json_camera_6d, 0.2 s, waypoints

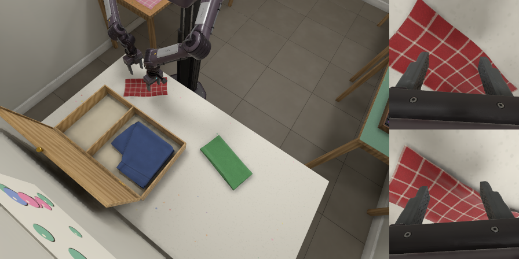R -372 -385 1390, -1 52 85, 71 -60 37, 67. L -255 -270 1347, -15 38 91, -71 60 -37, 66. Base. Camera 1208, 9 -42 -90
{"right": {"position": [-0.372, -0.385, 1.390], "rotation": [-0.705, -0.608, 0.364, 0.709, -0.601, 0.369], "gripper": 0.067}, "left": {"position": [-0.255, -0.270, 1.347], "rotation": [0.690, 0.701, -0.181, -0.708, 0.601, -0.371], "gripper": 0.066}, "base": [0.000, 0.000, 0.000]}

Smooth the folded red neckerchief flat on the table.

{"right": {"position": [-0.367, -0.383, 1.391], "rotation": [-0.667, -0.635, 0.389, 0.745, -0.564, 0.357], "gripper": 0.067}, "left": {"position": [-0.259, -0.267, 1.346], "rotation": [0.652, 0.732, -0.199, -0.744, 0.565, -0.357], "gripper": 0.069}, "base": [0.000, 0.000, 0.000]}
